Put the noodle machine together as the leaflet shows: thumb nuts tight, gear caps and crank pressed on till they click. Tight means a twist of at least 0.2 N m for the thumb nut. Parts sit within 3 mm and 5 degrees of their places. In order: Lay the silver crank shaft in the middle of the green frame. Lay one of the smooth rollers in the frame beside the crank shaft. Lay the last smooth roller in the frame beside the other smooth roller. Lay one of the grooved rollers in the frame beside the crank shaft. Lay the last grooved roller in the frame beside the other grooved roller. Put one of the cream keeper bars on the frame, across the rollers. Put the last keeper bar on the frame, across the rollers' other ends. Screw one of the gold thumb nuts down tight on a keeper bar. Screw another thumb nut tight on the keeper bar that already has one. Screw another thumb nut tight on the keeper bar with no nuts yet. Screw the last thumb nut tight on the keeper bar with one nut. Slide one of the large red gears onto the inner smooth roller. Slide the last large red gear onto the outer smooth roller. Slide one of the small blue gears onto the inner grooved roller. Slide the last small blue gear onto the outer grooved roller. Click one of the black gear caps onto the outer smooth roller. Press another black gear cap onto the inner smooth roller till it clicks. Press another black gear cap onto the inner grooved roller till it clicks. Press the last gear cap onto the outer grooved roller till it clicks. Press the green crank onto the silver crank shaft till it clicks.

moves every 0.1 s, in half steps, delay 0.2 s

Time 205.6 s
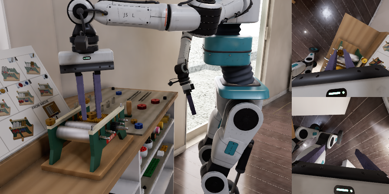C517 R570642627527594481512516598128e571519681 L460566418501600500403501474025e533503431

hold
L500500500
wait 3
L500508500
L501518498
L501522498
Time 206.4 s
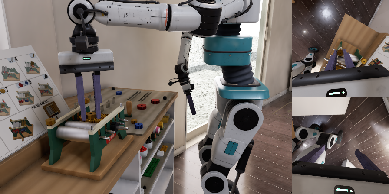C517 R570642627527594481512516598128e571519681 L460566418500600500404500473025e534503430

L498518499
L500516500
L500514500
L500510500
L500508500
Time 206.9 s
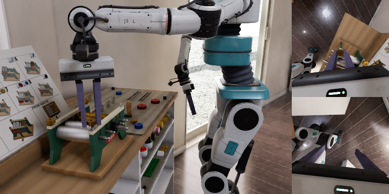C517 R570642627527594481512516598128e571519681 L460571418500600500404500473025e534505431

hold
hold
hold
hold
L498502499500544500500
L498502499500586500500
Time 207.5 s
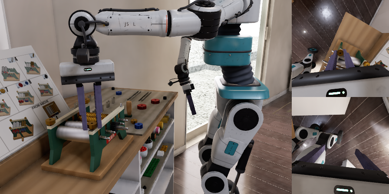C517 R570642627527594481512516598128e571519681 L460572418500600500404500473025e534505431

L498502499499598502500
L498502499500600500500
L498502499500600500500
L497502501502600501500
L497502501500600500500e500494500
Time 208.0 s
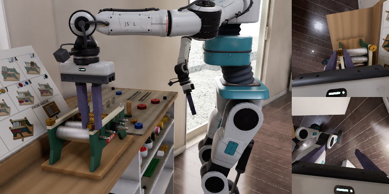C517 R570642627527594481512516598128e571519681 L460572418500600500409500542025e534505431

L497502501499600502500
L497502501502600501500
L497502501500600500500
L497502501499600502500
L497502501502600501500
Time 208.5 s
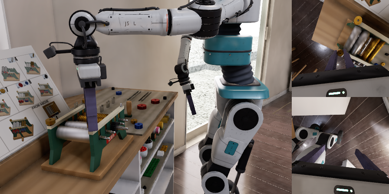C517 R570642627527594481512517598128e571519681 L460572418500600500481500598025e534504431

L497502501500600500500
L497502501499600502500e502494497
L497502501500600500500
L497502501500600500500
L497502501501600503500
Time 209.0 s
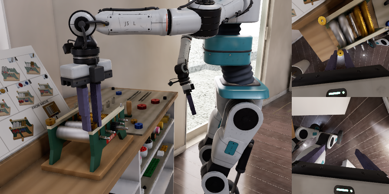C517 R570642627527594481512516598128e571519681 L460572417500600500576500565025e533504431

L497502501502600501500
L497502501500600500500
L497502501499600502500
L499502502500600500500
L499502502500600500500e497490498
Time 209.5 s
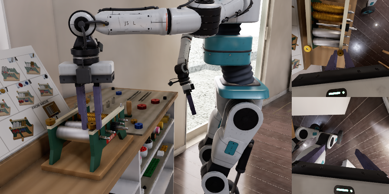C517 R570642627527594481512516598128e571519681 L460573417500600500597500475025e534504431

L499502502502600501500
L500502500500594500510
L500502500500562500508
L500502500500518500500
L500502500500462500500
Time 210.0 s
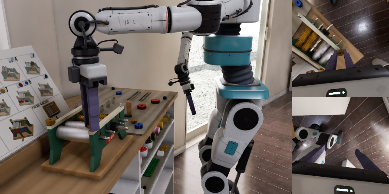C517 R570642627527594481512516598128e571519681 L460573417500600500546500411025e534502430

L500502500500418500500
L500500500500400500500
L500498500500398500500
L501500498500396500500
L501500498500396500500
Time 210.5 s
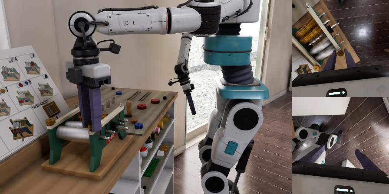C517 R570642627527594481512516598128e571519681 L460573418500600500583500445033e534503430

L500500500500398500500
L500500500500398500500e498494499
L500500500500396500500
L498498499500396500500
L500500500500396500500
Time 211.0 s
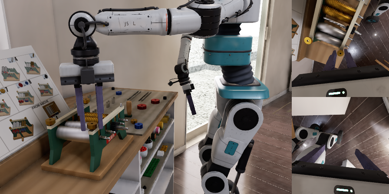C517 R570642627527594481512516598128e571519681 L460573417500600500592500539033e534503430

L500502500500396500500
L500500500500398500500
L500500500500398500500
L500500500500396500500
L500500500500396500500
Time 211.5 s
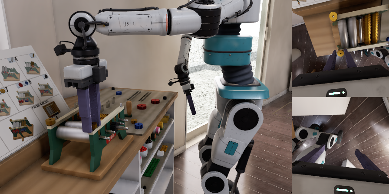C517 R570642627527594481512516598128e571519681 L460573417500600500527500596033e534504431

L499500502500398500500
L501500503500398500500e501494498
L502500501500396500500
L500498500500396500500
L501502498500398500500
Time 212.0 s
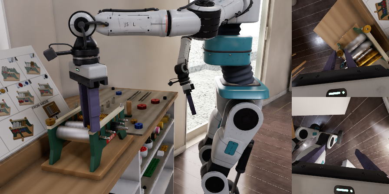C517 R570642627527594481512516598128e571519681 L460573418500600500435500576033e534505431

L500502500502398501500
L500500500502396501500
L500500500500396500500
L500500500500396500500
L500500500500398500500
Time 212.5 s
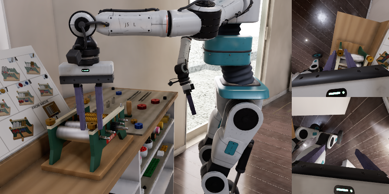C517 R570642627527594481512516598128e571519681 L460573417500600500403500477033e534506431

L500500500500398500500
L500500500500404500481e498496499
L500500500500436500500
L498498499500472500500
L500500500500492500500
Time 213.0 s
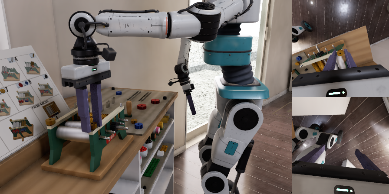C517 R570642627527594481512516598128e571519681 L460573418500600500455500411033e534506431

hold
hold
hold
hold
L500500500500544500500
L500500500500588500500
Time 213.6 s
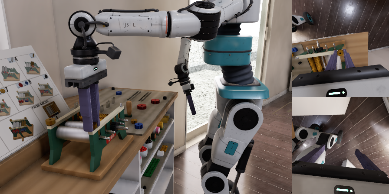C517 R570642627527594481512516598128e571519681 L460573418500600500466500406025e534506431

L500500500500602500500
L498500499500604500500
L498500499500604500500
L498500499500602500500
L499500497500602500500
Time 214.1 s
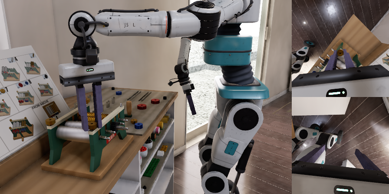C517 R570642627527594481512516598128e571519681 L460573418500600500408500461025e533506431

L498500499500604500500
L498500499500604500500e501490498
L498500499500602500500
L498500499500602500500
L498500499500604500500
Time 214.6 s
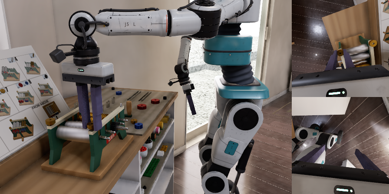C517 R570642627527594481512516598128e571519681 L460573418500600500422500563025e534504431

L498500499500604500500
L498500499500604500500
L497500501500604500500
L497500501500602500500
L497500501500602500500
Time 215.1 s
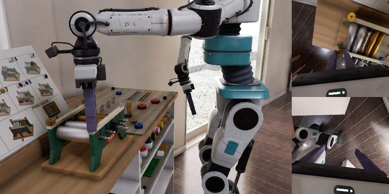C517 R570642627527594481512516598128e571519681 L460573417500600500500500600025e534504431

L497500501500604500500
L497500501500604500500e498492499
L497500501500602500500
L497500501500602500500
L497500501501604498500
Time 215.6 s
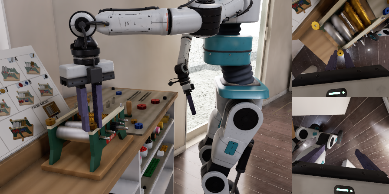C517 R570642627527594481512516598128e571519681 L460573417500600500583500555025e534504430

L499500502501604498500
L499500502500604500500
L499500502500604500500
L499500502500602500500
L499500502500602500500
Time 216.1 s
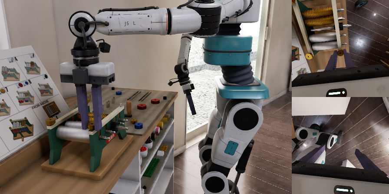C517 R570642627527594481512516598128e571519681 L460573417500600500592500460025e534504430

L499500502501598498510e499492502
L500500500500564500508
L500500500500520500500
L500500500500464500500
L500500500500418500500
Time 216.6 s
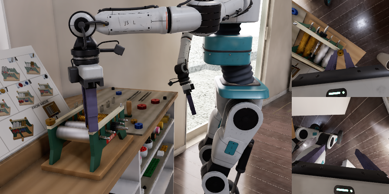C517 R570642627527594481512516598128e571519681 L460573417500600500538500408025e534502430

L501500498500400500500
L500500500500396500500
L500500500500396500500
L500500500500396500500
L500500500500396500500
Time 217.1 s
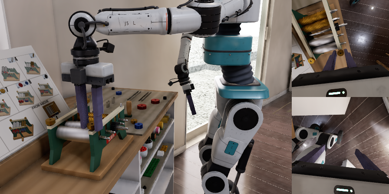C517 R570642627527594481512516598128e571519681 L460573418500600500593500463033e534503430

L500500500500398500500
L500500500500398500500e498496499
L500500500500396500500
L500500500500396500500
L503500499501398498500
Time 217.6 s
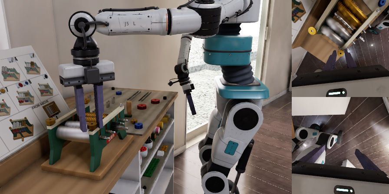C517 R570642627527594481512516598128e571519681 L460573417500600500582500557033e534504430

L500500500501398498500
L500500500500396500500
L500500500500396500500
L500500500500396500500e501494498
L499500502500398500500
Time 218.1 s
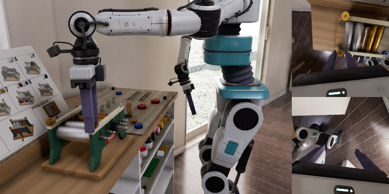C517 R570642627527594481512516598128e571519681 L460573417500600500497500600033e534505431

L500500500500398500500
L500500500500396500500
L500500500500396500500
L500500500500398500500
L500500500500398500500
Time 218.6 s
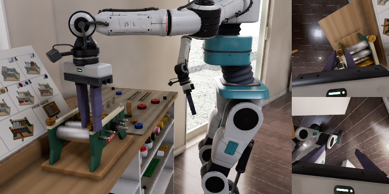C517 R570642627527594481512516598128e571519681 L460573417500600500415500552033e534505431

L500500500500396500500
L502502501500396500500
L500500500500396500500
L500500500500398500500e498494499
L500500500500398500500
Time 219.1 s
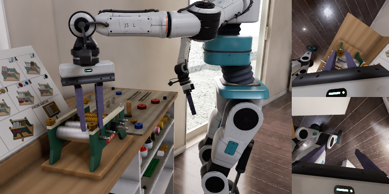C517 R570642627527594481512516598128e571519681 L460573417500600500414500448033e533506431

L500498500500402500481
L500500500500436500500
L498500499499474502500
L500500500
L500500500500498500500
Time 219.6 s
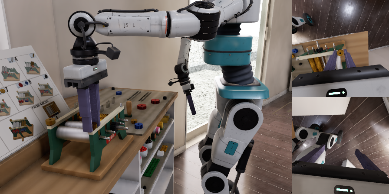C517 R570642627527594481512516598128e571519681 L460573418500600500466500406026e533506431

hold
hold
hold
hold
L500500500500544500500
L500500500500588500500
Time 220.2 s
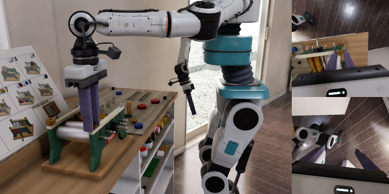C517 R570642627527594481512516598128e571519681 L460573418500600500467500405025e534506431

L500500500500604500500
L501500498500604500500
L499500497500604500500
L499500497500602500500
L498500499500602500500
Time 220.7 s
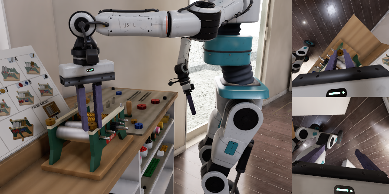C517 R570642627527594481512516598128e571519681 L460573418500600500408500460025e534506431

L498500499500604500500
L498500499500604500500e498492499
L498500499500604500500
L498500499500604500500
L497500498500602500500
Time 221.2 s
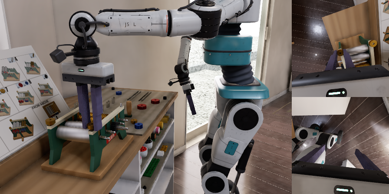C517 R570642627527594481512516598128e571519681 L460573418500600500416500555025e534505431

L497500498500602500500
L497500498500604500500
L496500499500604500500
L497500501500604500500
L497500501502604501500e501494498
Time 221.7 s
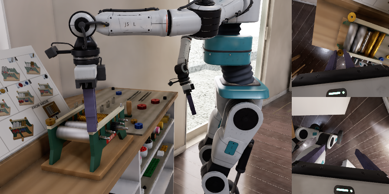C517 R570642627527594481512516598128e571519681 L460573417501600500500500600025e534505431

L497500501502602501500
L497500501502602501500
L497500501502604501500
L497500501502604501500
L497500501500604500500
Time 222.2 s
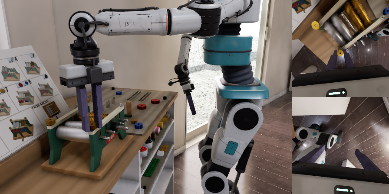C517 R570642627527594481512516598128e571519681 L460573417500600500583500555025e534504431

L499500502500604500500
L499500502500604500500e497490498
L499500502500602500500
L499500502501602498500
L499500502501604498500
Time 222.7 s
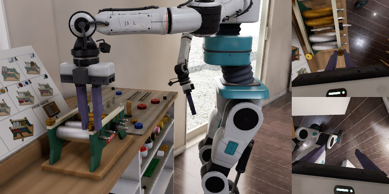C517 R570642627527594481512516598128e571519681 L460573417500600500588500452025e534503430

L499500502500598500510
L500500500500564500508
L500500500500520500500
L500500500500464500500
L500500500500418500500
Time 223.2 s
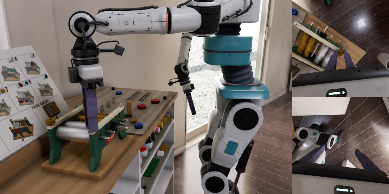C517 R570642627527594481512516598128e571519681 L460573417500600500538500407025e534503430

L500500500500398500500
L501500498500396500500
L501500498500398500500
L500500500500398500500e498494499
L499500502500396500500
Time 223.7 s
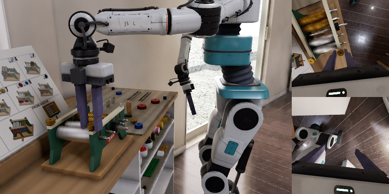C517 R570642627527594481512516598128e571519681 L460573417500600500596500472033e534504430

L500500500500396500500
L502500501500396500500
L503500499500396500500
L501500498500398500500
L500500500501398498500
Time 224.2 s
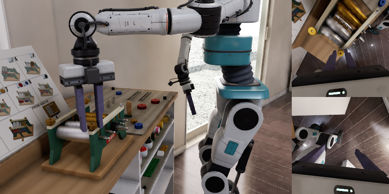C517 R570642627527594481512516598128e571519681 L460573418500600500582500557033e534504430

L500500500501396498500
L500500500500396500500
L500500500500396500500
L500500500500398500500e498496499
L499502502500398500500
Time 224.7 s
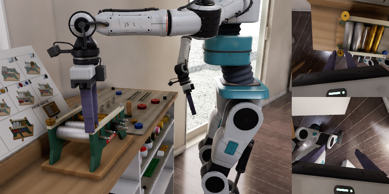C517 R570642627527594481512516598128e571519681 L460573417500600500487500599033e534505431

L500500500500396500500
L500500500500396500500
L500500500500398500500
L499500502500398500500
L500500500500396500500
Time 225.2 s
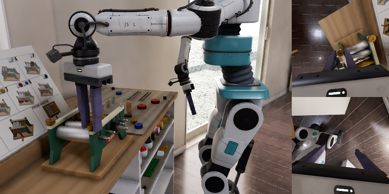C517 R570642627527594481512516598128e571519681 L460573417500600500410500544033e534505431

L500500500500396500500
L500500500500396500500e500498500
L500500500500398500500
L501500498500398500500
L500500500500396500500
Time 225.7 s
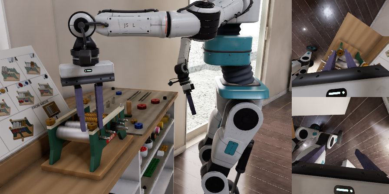C517 R570642627527594481512516598128e571519681 L460573417500600500414500449033e533506431

L500500500500402500481
L500500500500438500500
L500500500500474500500
L500500500
L500500500500498500500
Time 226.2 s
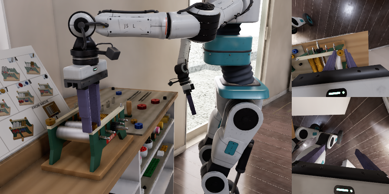C517 R570642627527594481512516598128e571519681 L460573417500600500465500406033e533507432

hold
hold
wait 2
L500500500499544502500
L500500500499588502500e502490494
L500500500500602500500
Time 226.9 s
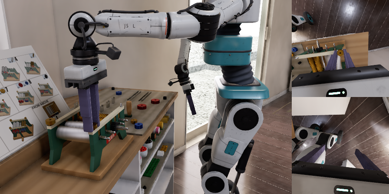C517 R570642627527594481512516598128e571519681 L460573418500600500454500411026e533507431

L499500497500602500500
L499500497500604500500
L499500497500604500500
L498500499500602500500
L498500499500602500500
